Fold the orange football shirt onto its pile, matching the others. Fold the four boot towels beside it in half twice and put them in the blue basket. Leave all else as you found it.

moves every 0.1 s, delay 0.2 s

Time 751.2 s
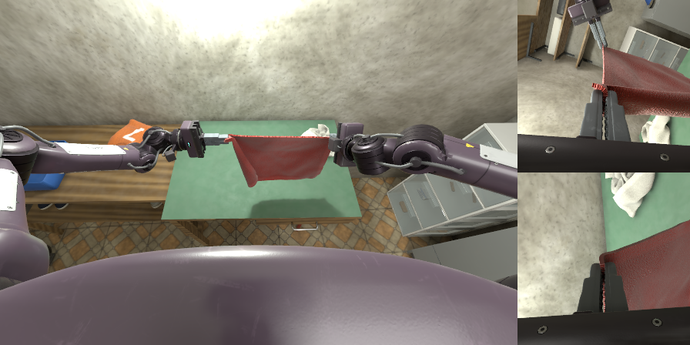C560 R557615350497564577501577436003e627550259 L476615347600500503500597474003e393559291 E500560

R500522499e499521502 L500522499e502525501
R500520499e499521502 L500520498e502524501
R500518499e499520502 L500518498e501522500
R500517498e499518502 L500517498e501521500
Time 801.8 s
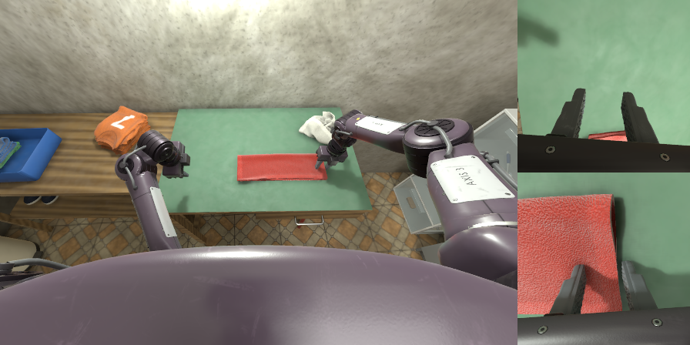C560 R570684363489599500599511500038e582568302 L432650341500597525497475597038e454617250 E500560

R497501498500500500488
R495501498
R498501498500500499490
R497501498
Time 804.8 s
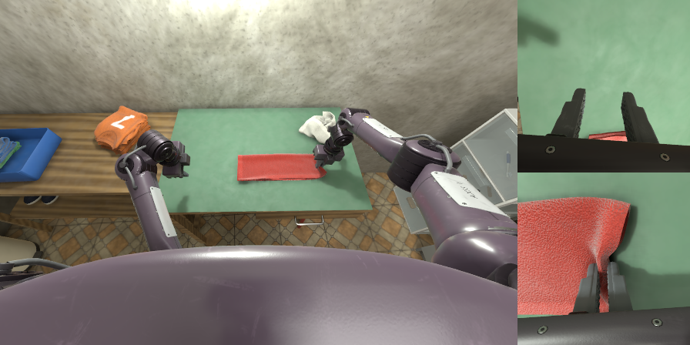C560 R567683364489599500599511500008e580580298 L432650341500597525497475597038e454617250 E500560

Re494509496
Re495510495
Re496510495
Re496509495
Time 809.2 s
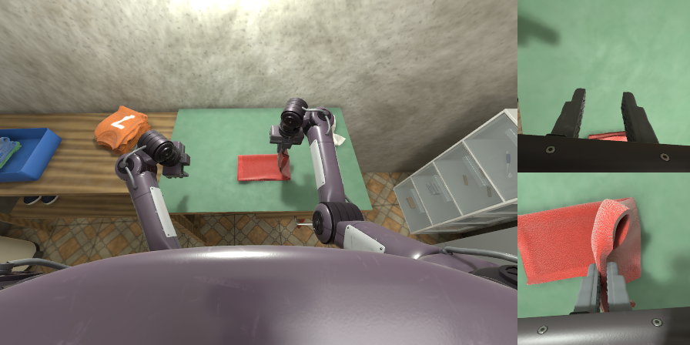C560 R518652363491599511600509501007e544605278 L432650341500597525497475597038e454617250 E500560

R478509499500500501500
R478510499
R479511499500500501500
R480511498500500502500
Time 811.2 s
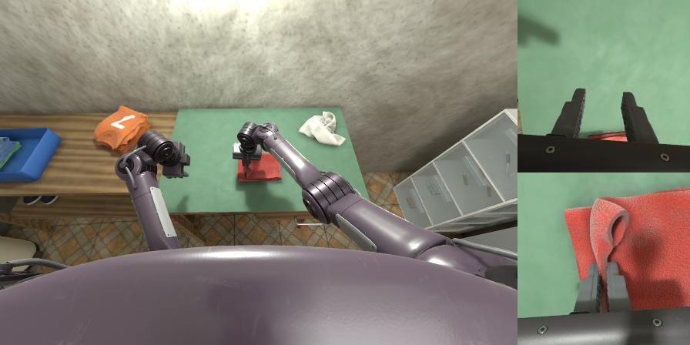C560 R485678363489599507599511501007e537593290 L432650341500597525497475597038e454617250 E500560

hold
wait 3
R502499498
hold
hold
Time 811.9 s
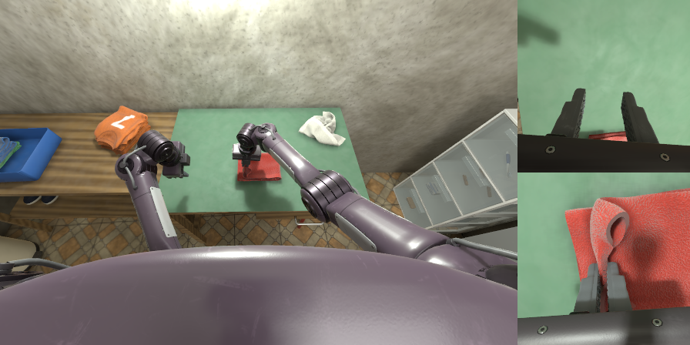C560 R485678363489599507599511501007e537594289 L432650341500597525497475597038e454617250 E500560

hold
R501499498500500501510
R498499498
R495499499501500502520
R493498499502499503500
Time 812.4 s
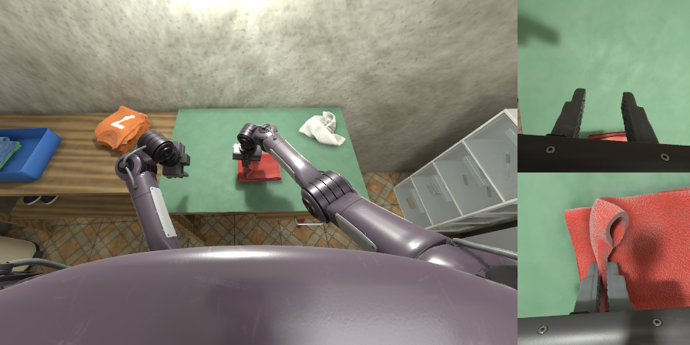C560 R484678363487599507599513501007e537594289 L432650341500597525497475597038e454617250 E500560

R494498498501499504531
R494498498501500503500
R494499498502500503512
R493498499502499503500
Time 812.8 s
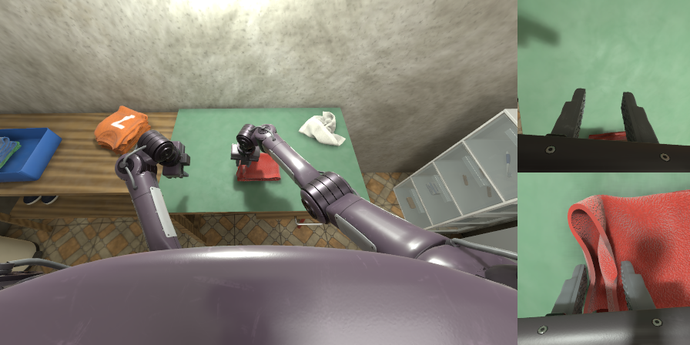C560 R480678363483598509599517502045e537594289 L432650341500597525497475597038e454617250 E500560

R494498499501499503510
R493498499501500503500
R495498498501500503500
R497492498501500503500
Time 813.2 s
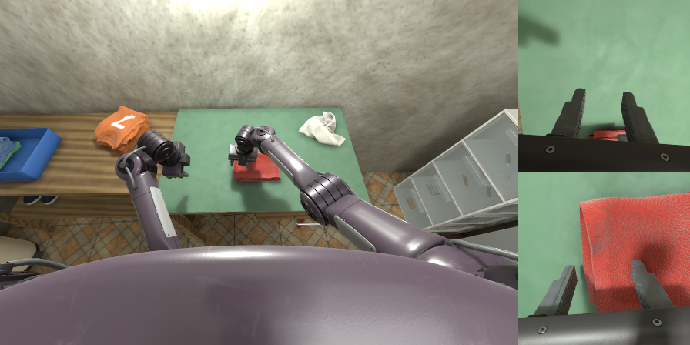C560 R477678363478597511598522503058e536595288 L432650341500597525497475597038e454617250 E500560

R500485499501500502500
R501482498501500502500
R501482498
R501483499501499501500
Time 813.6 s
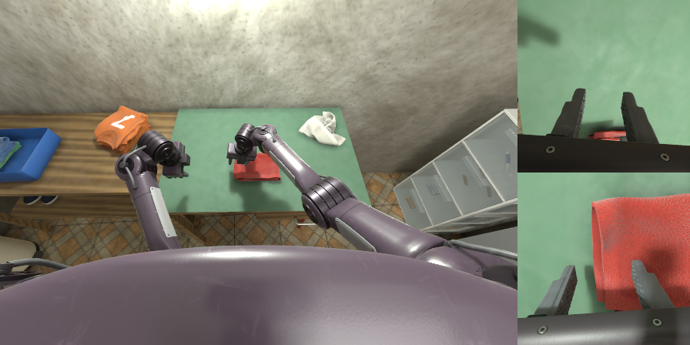C560 R476673363475596512597524503058e538597286 L432650341500597525497475597038e454617250 E500560

R501483499501499501494
R505487499500500501500
R510490499499500500500e501502498
R514491499499500499500
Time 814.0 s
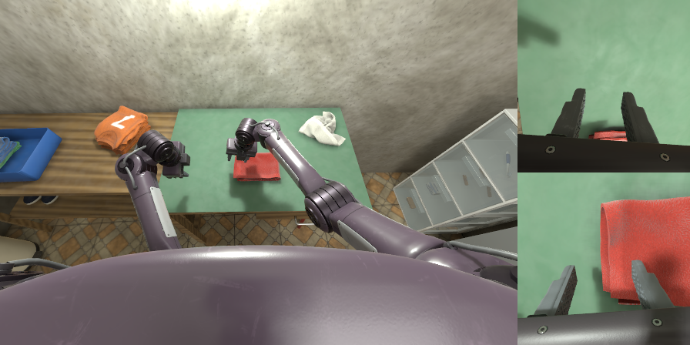C560 R478666363474596513597526504058e540599285 L432650341500597525497475597038e454617250 E500560

R515491498499500499500
R518490499499500499500
R520491499498501498500
R521492499498501498500
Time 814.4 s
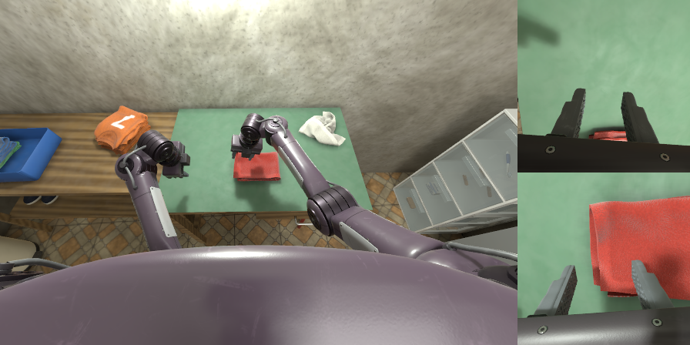C560 R485662363476596511597524503054e541601284 L432650341500597525497475597038e454617250 E500560

R521493499498500498500
R522496499498500498500
R523497499498500499500
R524499499498500499500
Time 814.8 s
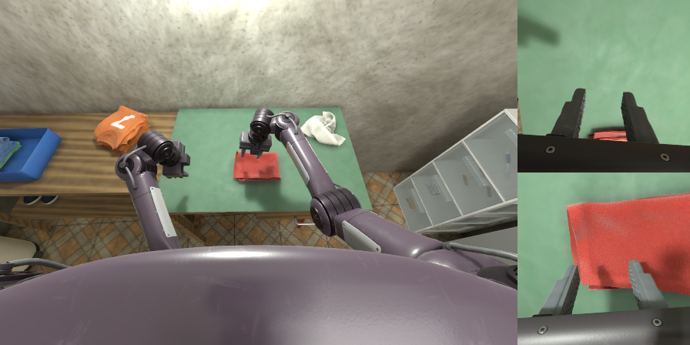C560 R493660363478597509598521502052e543601283 L432650341500597525497475597038e454617250 E500560

R524501499498500499500
R524502499498500499500
R523502499498500499500
R522503499498500499500
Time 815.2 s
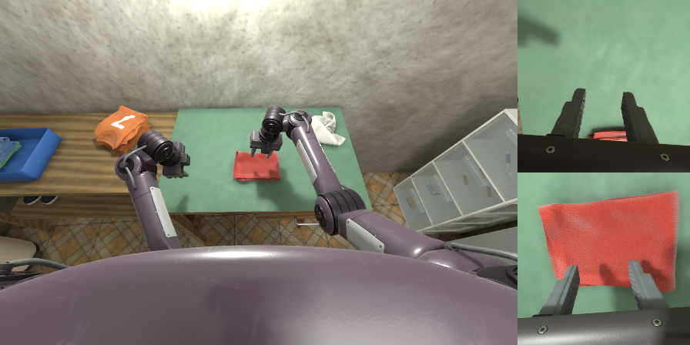C560 R503661363480598506598520502052e546602284 L432650341500597525497475597038e454617250 E500560

R522505499498500499500e506499503
R521507499498500499500e506499502
R520507499498500499500
R519507499
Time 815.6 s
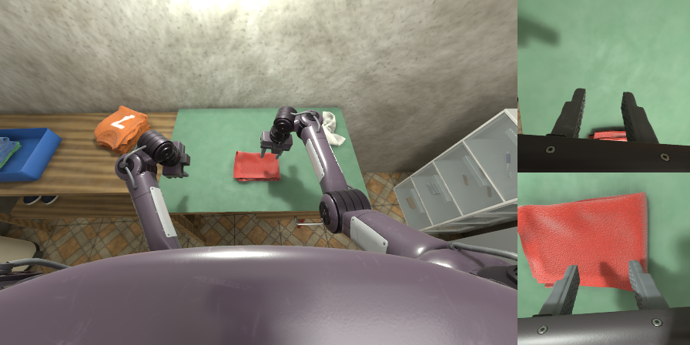C560 R513664363481598502598519501052e549602284 L432650341500597525497475597038e454617250 E500560

R517507499499500500500
R515508498498500500500
R512506499
R507503499
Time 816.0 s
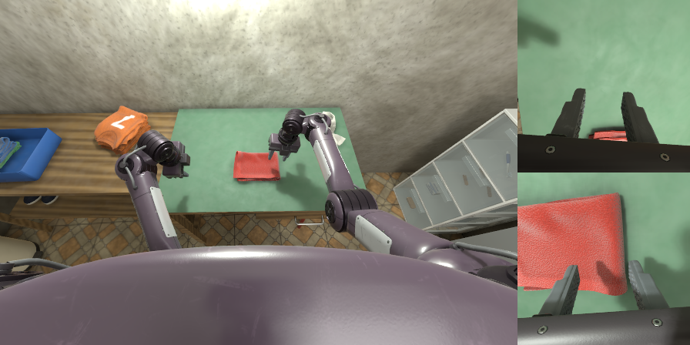C560 R520667363482598500598518501052e552601285 L432650341500597525497475597038e454617250 E500560

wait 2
R500499498
hold
R498501499500500499500
R496503499
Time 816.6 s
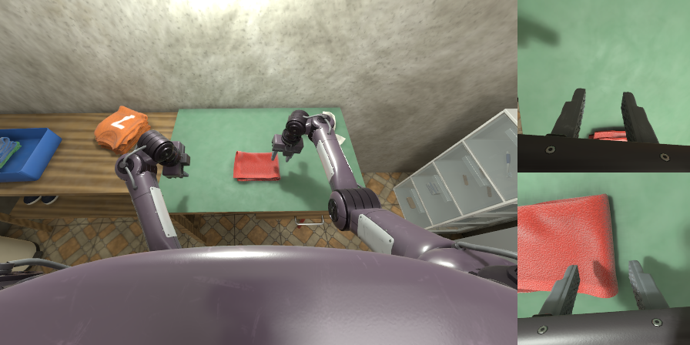C560 R521668363482598500598518500052e553601285 L432650341500597525497475597038e454617250 E500560

R494505499
R494506499
R494507499
R495508499
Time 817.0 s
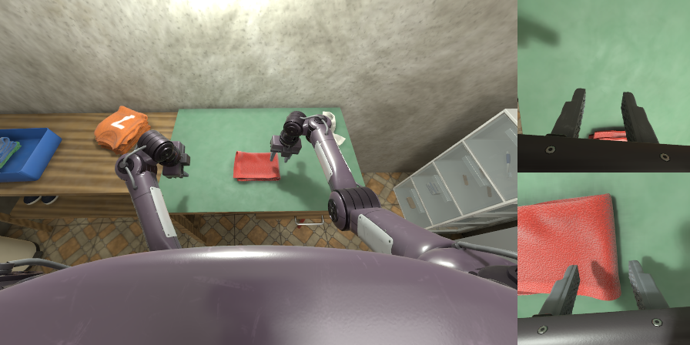C560 R519670363483598500598517500052e553601285 L432650341500597525497475597038e454617250 E500560

R497509499
R499508500
R500509499
R500509499
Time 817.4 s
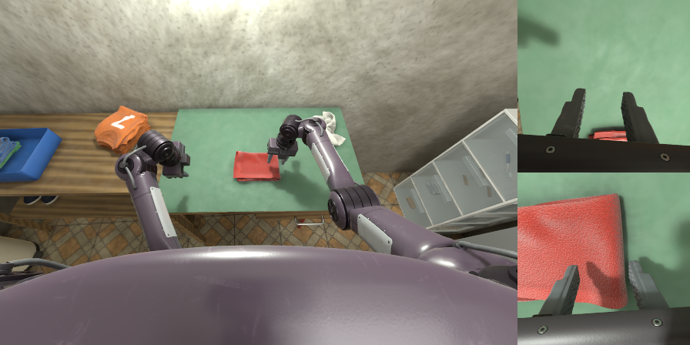C560 R517675364483598500598517500052e553600286 L432650341500597525497475597038e454617250 E500560

R500509498500500499500
R501508498
R501508498
R501506499
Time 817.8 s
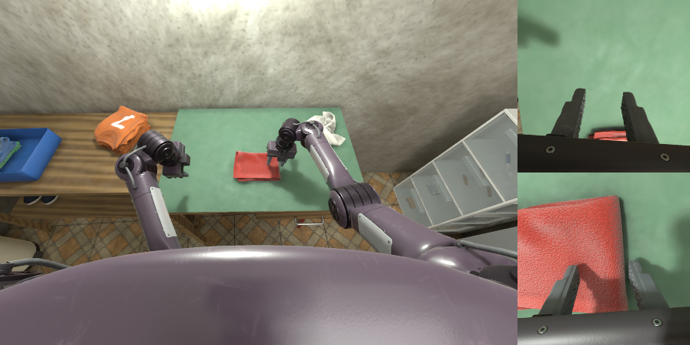C560 R517679364484599499599516500052e553600287 L432650341500597525497475597038e454617250 E500560

hold
hold
hold
hold
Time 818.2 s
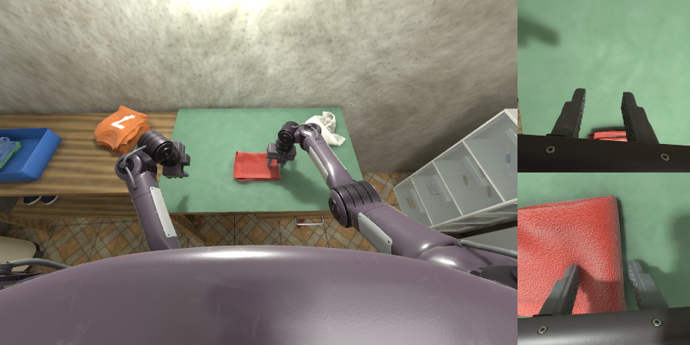C560 R517681364484599500599516500052e553599287 L432650341500597525497475597038e454617250 E500560

hold
hold
R499499499
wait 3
R500500498
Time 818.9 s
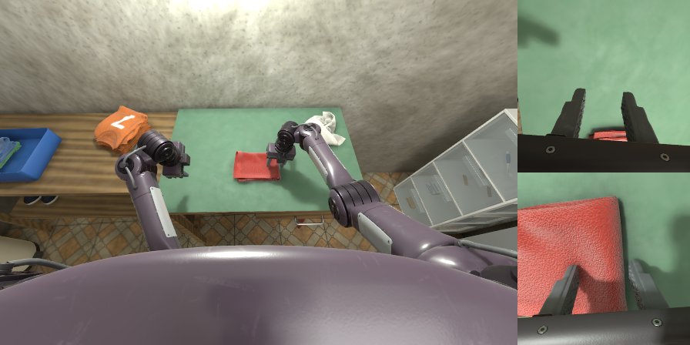C560 R517681364484599500599516500052e553599287 L432650341500597525497475597038e454617250 E500560

R500501498
R500502498
R500502499
R500502499
R500501498
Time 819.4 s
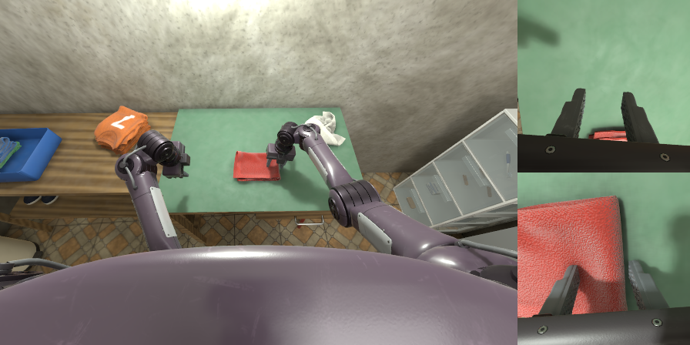C560 R517682364484599500599516500052e553599288 L432650341500597525497475597038e454617250 E500560

R500501498
R500501498
R499501498500500500493
R498500498
